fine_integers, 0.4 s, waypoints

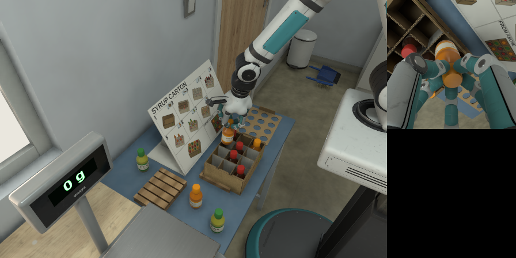R 477 95 200, 15 -6 -99, -11 -99 5, 19, tips 0 -17 145, 17 -6 146, 10 15 146, -10 14 146, -16 -5 145. Base. Camera 201 803 870, 38 -62 -69, -85 -53 1
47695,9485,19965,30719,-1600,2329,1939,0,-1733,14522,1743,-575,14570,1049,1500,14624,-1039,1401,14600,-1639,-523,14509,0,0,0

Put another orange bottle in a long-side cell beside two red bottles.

47520,9497,17112,30798,-1604,2075,440,0,342,13152,-1162,699,12272,-673,-1204,12323,937,-932,12497,969,427,12615,19,1,0
